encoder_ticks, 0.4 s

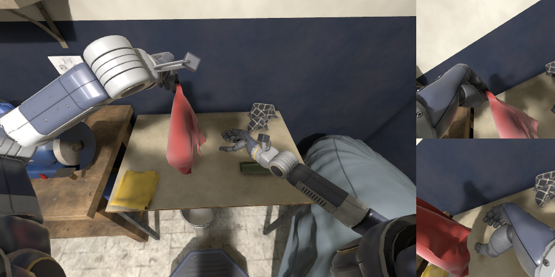R joints 74 49 -107 102 44 -15 77, 520 -89 991, 23 88 -42, 97 -25 0, 50, tips 15 14 124, 21 79 125, 4 80 125, -12 80 122, -27 82 109. L joints 32 90 -63 111 45 -88 70, 534 63 1238, 37 -17 -91, -93 0 -37, 0, tips 8 -43 123, 18 -49 125, 4 -53 126, -13 -47 121, -28 -49 109. Torso joints 647. Base. Head -3 50. Camera 111 -5 1504, 64 -3 -77, -5 -100 0
2888,2611,830,3210,2550,1875,2925,50,15,14,124,21,79,125,4,80,125,-12,80,122,-27,82,109,2416,3068,1334,3305,2559,1047,2840,0,8,-43,123,18,-49,125,4,-53,126,-13,-47,121,-28,-49,109,647,0,0,2048,2013,2616

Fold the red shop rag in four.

2888,2611,830,3210,2550,1875,2925,50,15,14,124,21,80,125,4,80,125,-12,80,121,-27,82,109,2416,3068,1334,3305,2559,1047,2840,0,18,-65,115,19,-36,120,5,-45,123,-13,-47,121,-28,-49,109,647,0,0,2048,2012,2616
